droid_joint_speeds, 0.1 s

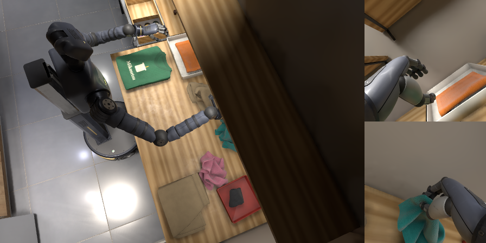R joints 47 41 -20 68 27 -56 22, 723 -490 903, 29 -10 -95, 90 -31 31, 0, tips 18 45 121, 22 57 126, 5 57 126, -13 50 122, -27 52 109. L joints 17 36 -17 124 20 -42 23, 583 169 964, 67 -25 -70, -66 25 -71, 52, tips 15 -13 125, 21 -80 125, 4 -81 125, -13 -81 122, -28 -83 110. Torso joints 631. Base. Camera 169 -710 2136, 21 25 -95, 88 -46 7

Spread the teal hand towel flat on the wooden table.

[-0.16, 0.29, 0.22, 0.66, 0.17, -0.12, 0.04, 1.00, 0.000, 0.000, 0.000, 0.000, 0.000, 0.000, 0.000, 0.000, 0.000, 0.000, 0.000, 0.000, 0.000, 0.000, 0.000, -0.02, -0.02, 0.00, 0.04, -0.03, -0.03, 0.01, 0.46, 0.000, 0.000, 0.000, 0.000, 0.000, 0.000, 0.000, 0.000, 0.000, 0.000, 0.000, 0.000, 0.000, 0.000, 0.000, 0.000, 0.000, 0.000, 0.00]
